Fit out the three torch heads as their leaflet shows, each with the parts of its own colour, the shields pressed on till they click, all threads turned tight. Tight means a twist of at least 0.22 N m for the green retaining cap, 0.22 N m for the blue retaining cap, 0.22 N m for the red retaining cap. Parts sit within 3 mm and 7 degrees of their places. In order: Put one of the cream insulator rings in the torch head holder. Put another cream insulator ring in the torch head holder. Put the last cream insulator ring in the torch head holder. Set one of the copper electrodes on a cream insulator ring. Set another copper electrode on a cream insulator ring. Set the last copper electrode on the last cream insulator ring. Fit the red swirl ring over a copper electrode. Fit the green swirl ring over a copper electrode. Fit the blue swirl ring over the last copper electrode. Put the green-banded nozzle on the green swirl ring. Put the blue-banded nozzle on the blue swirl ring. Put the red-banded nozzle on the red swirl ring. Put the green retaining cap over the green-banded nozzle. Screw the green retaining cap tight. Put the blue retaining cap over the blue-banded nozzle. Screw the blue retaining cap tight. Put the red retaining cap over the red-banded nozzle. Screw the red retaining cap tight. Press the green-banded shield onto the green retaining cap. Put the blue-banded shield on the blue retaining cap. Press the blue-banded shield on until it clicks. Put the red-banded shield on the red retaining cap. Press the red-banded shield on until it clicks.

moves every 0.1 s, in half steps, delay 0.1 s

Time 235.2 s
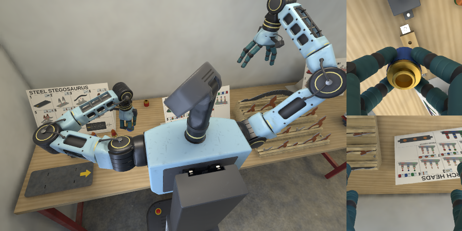C548 R591596421500600500402500479112t519434631i519566631m481566631r481434631e621579362 L450679396501600500507500600014t519515630i519485630m481485630r481516630e397638345

L392484491498398501500i501517493m501516494r501483493
L390486490499398503500i501517493m501516493r501483493
L384490489499398503500
L380494490501400502500t499492498i501517493m501516493r501483493
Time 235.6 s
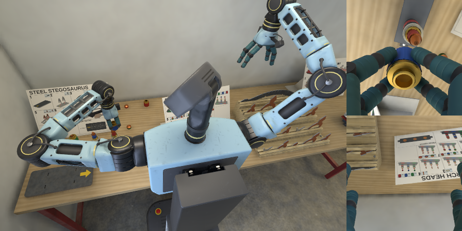C548 R591596421500600500402500479112t519434631i519566631m481566631r481434631e621579362 L430676394501600500446501584014t519515630i519485630m481485630r481516630e395634329

L377500489501406502500i501517493m501516493r501483493
L381506489501416502500i501516493m501516493r501483492
L410522491499438503500i501516493m501516493r501483492
L442534493499462503500i501516493m501516493r501483492
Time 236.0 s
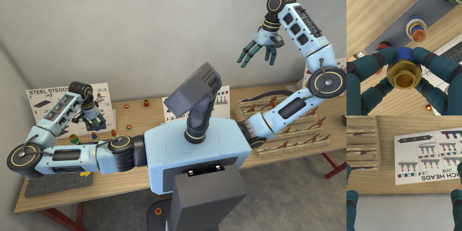C548 R591596421500600500402500479112t519434631i519566631m481566631r481434631e621579362 L411676393501600500412501547014t518515630i519485630m481485630r481516630e395631318

L473528496499482503500i501516493m501516493r501483492
L492514498i501516493m501516493r501483492
Li501516493m501516493r501483492
Li501516493m501516493r501483492
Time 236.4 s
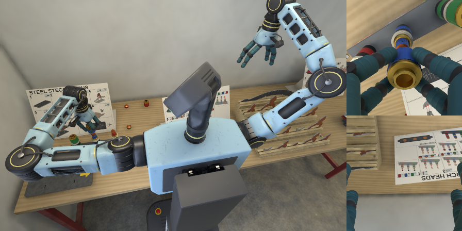C548 R591596421500600500402500479112t519434631i519566631m481566631r481434631e621579362 L403681392500600500405500531014t518515630i519485630m481485630r481516630e396631316

Li501516493m501516493r501483492
Li501516494m501516494r501483493
Li501516494m501516494r501483493
Li501516493m501516493r501483492
Li501516493m501516493r501483493
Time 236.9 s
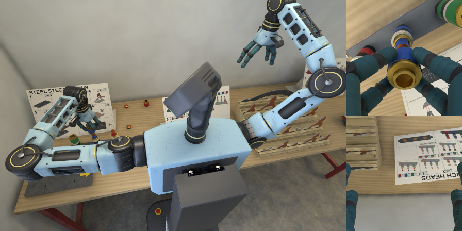C548 R591596421500600500402500479112t519434631i519566631m481566631r481434631e621579362 L404681392500600500405500531014t518515630i519485630m481485630r481516630e396631316

L503498498i501516493m501516493r501483493
Li501516493m501516494r501483493
Li501516493m501516494r501483493
L502498499i501516493m501516494r501483493
Li501516493m501516493r501483493
L502500496i501516493m501516493r501483493
L503502493i501516493m501516493r501483493
L503510491i501516493m501516493r501483493
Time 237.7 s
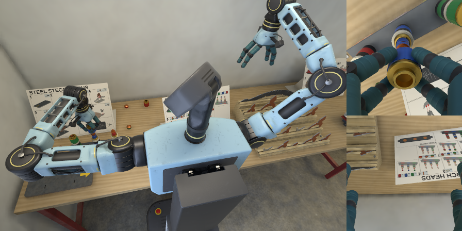C548 R591596421500600500402500479112t519434631i519566631m481566631r481434631e621579362 L404681392500600500405500531014t518515630i519485630m481485630r481516630e396631316

L502518492i501516493m501516493r501483493
L501526494i501516493m501516493r501483493
L502532496i501516493m501516493r501483493
L502532499i501516493m501516493r501483493
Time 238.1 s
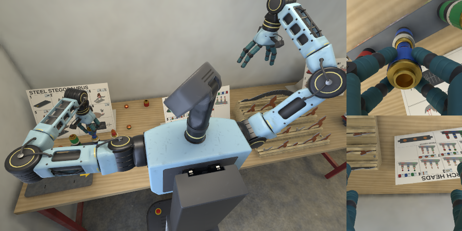C548 R591596421500600500402500479112t519434631i519566631m481566631r481434631e621579362 L404684391500600500405500531014t518515630i519485630m481485630r481516630e396630315

L502532496i501516493m501516493r501483493
L501528497i501516493m501516493r501483493
L501524497i501516493m501516493r501483493
L502520499i501516493m501516493r501483493
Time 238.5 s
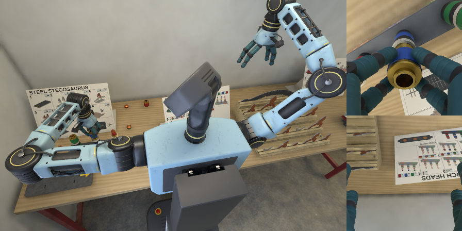C548 R591596421500600500402500479112t519434631i519566631m481566631r481434631e621579362 L404690391500600500405500531014t518515630i519485630m481485630r481516630e396631315

L503516498i501516493m501516493r501483493
L502510499i501516493m501516493r501483493
L502508499i501516493m501516493r501483493
Li501516493m501516493r501483493
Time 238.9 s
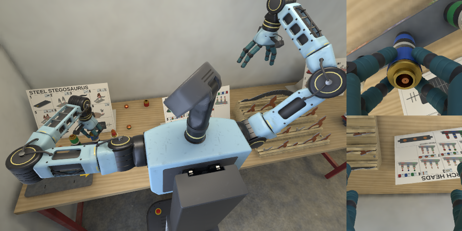C548 R591596421500600500402500479112t519434631i519566631m481566631r481434631e621579362 L404694391500600500405500531014t518515630i519485630m481485630r481516630e396631316

L502502499t500491496i501516493m501515493r501483493
Li501516493m501515493r501483493
Li501516493m501515493r501483493
Li501516493m501515494r501483493
Lt499491497i501516493m501515494r501483493
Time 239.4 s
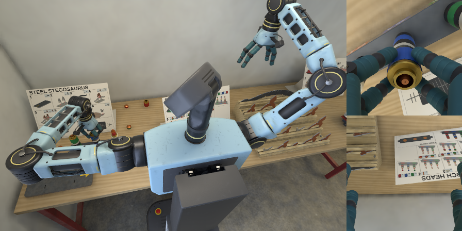C548 R591596421500600500402500479112t519434631i519566631m481566631r481434631e621579362 L404694391500600500405500531014t519515630i519485630m481485630r481516630e396631316

L502502499500524500500i501516493m501515494r501483493
L502502499500566500500i501516493m501515494r501483493
L502500499500604500500i501516493m501515494r501483493
L502500499500622500500i501516493m501515494r501483493
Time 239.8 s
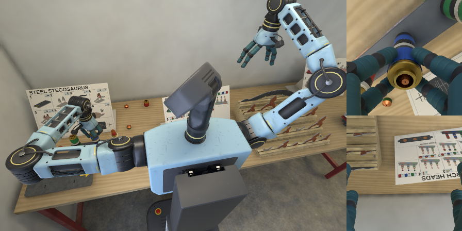C548 R591596421500600500402500479112t519434631i519566631m481566631r481434631e621579362 L404694391500600500415500552014t519515630i519485630m481485630r481516630e396631316

L502502499500628500500i501516493m501515494r501483493
L502502499500628500500i501516493m501515494r501483493
L502500499500630500500i501516493m501515494r501483493
L502500499500630500500i501516493m501515494r501483493
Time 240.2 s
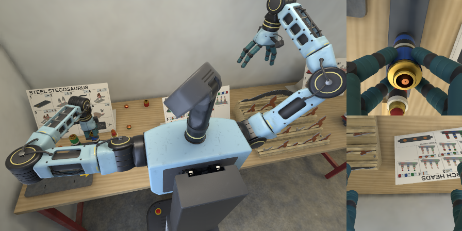C548 R591596421500600500402500479112t519434631i519566631m481566631r481434631e621579362 L404694391500600500476500597014t519515630i519485630m481485630r481516630e396631315

L502500499500630500500i501516493m501515494r501483493
L502502499500628500500i501516493m501515494r501483493
L502500499500628500500i501516493m501515494r501483493
L502500499500628500500i501516493m502515493r501483493
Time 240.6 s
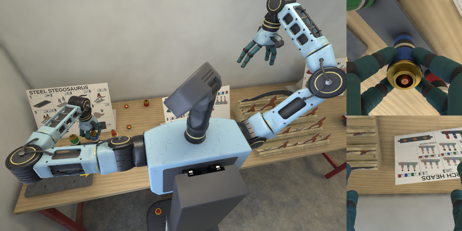C548 R591596421500600500402500479112t519434631i519566631m481566631r481434631e621579362 L404694391500600500553500585014t518515630i519485630m481485630r481516630e396630316

L502500499500628500500i501516493m502515493r501483493
L502502499502628499500i502516493m502515493r502483493
L503502498502628499500i502516493m502515494r502483493
L503500498500630500500i502516493m502515494r502483493
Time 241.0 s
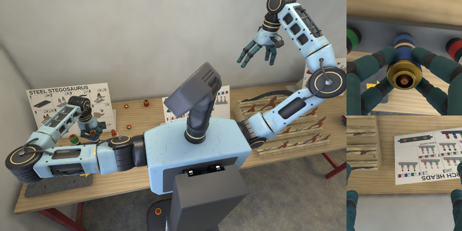C548 R591596421500600500402500479112t519434631i519566631m481566631r481434631e621579362 L404694391500600500598500521013t518515630i519485630m481485630r481516630e396630316

L502500499500630500500i502516493m502515494r502483493
L502500499500628500500i502516493m502516494r502483493
L502502499500628500500i502516493m502516494r502483493
L502502499500628500500i502516493m502516494r502483493
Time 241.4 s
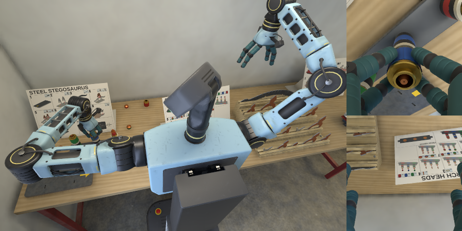C548 R591596421500600500402500479112t519434631i519566631m481566631r481434631e621579362 L404694391500600500583500445014t518515630i519485630m481485630r481516630e396630315

L502500499500628500500i502516493m502516493r502483493
L502502499500628500500i502516493m502515493r502483493
L502502499500604500500i502516493m502515493r502483493
L502502499500562500500i502516493m502515494r502483493
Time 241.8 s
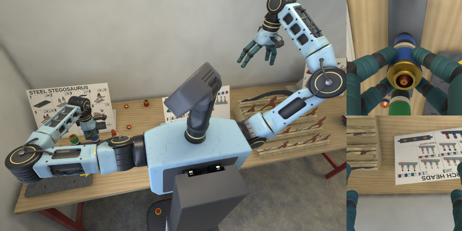C548 R591596421500600500402500479112t519434631i519566631m481566631r481434631e621579362 L404694391500600500520500402014t518515630i519485630m481485630r481516630e396630316

L502502499500526500500i502516493m502515494r502483493
Li502516493m502515494r502483493
Li502516493m502515494r502483493
Li502516493m502515494r502483493
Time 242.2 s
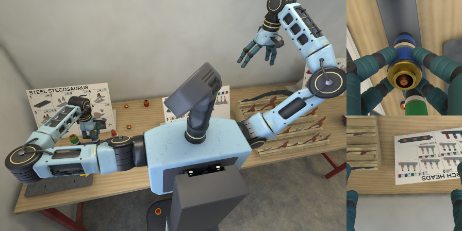C548 R591596421500600500402500479112t519434631i519566631m481566631r481434631e621579362 L404694391500600500501500400014t518515630i519485630m481485630r481516630e396630316

L502498499500500500500i502516493m502515494r502483493
Li502516493m502515494r502483493
Li502516493m502515494r502483493
Li502516493m502515494r502483493
Li502516493m502515494r502483493
Li502516493m502515494r502483493
Li502516493m502515494r502483493
Li502516493m502515494r502483493
Lt500494498i501512495m501511496r501488495
L502500499500498500500t500498500i500503499m500503499r500496499
L502502499500496500500t500501500i500499500m500499500r500501500
Lt500503500i500497500m500497500r500503500
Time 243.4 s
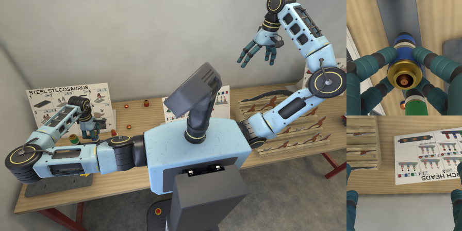C548 R591596421500600500402500479112t519434631i519566631m481566631r481434631e621579362 L404694391500600500502500400015t519516631i519484630m481484630r481517630e396630316

L502502499500486500500t500505500i500495500m500495500r500505500
L501502497500448500500t500504500r500504500
L501500497500406500500
L502498496500378500500t500502500i500498500m500498500
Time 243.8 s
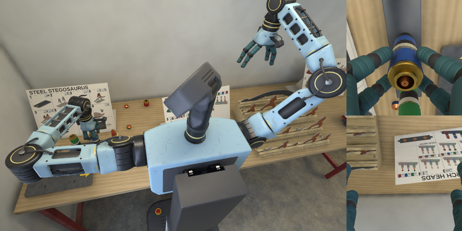C548 R591596421500600500402500479112t519434631i519566631m481566631r481434631e621579362 L404695391500600500513500401024t519520631i519480630m481480630r481521630e396630316

L503498498500368500500t500502500i500498500m500498500
L502498499500366500500i500498501m500498501r500501501
L502500499500366500500i500498501m500498501
L501500497500366500500t500501501r500501501
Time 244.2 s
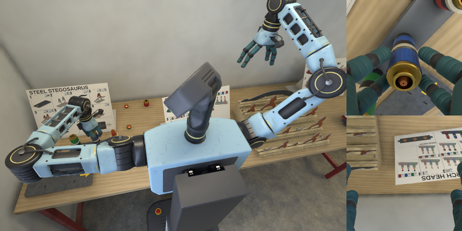C548 R591596421500600500402500479112t519434631i519566631m481566631r481434631e621579362 L404695391500600500585500447029t519523631i519478631m481478631r481523631e396630316

L501500497500366500500r500501500
L501498497500366500500t500501500
L502498499500366500500
L502498499500366500500
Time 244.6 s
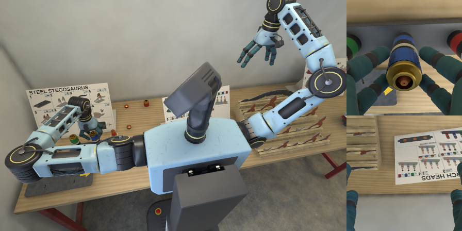C548 R591596421500600500402500479112t519434631i519566631m481566631r481434631e621579362 L404695391501600500596500527031t519524631i519477631m481477631r481524631e396629316

L502498499500366500500
L502498499498366501500
L502498499498366501500
L502500499500366500500
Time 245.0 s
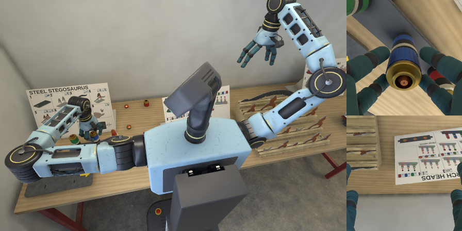C548 R591596421500600500402500479112t519434631i519566631m481566631r481434631e621579362 L404695391501600500553500585031t519524631i519477631m481477631r481524631e396629316

L501500497501366502500
L502500496500366500500
L502498496500366500500
L502498499500366500500
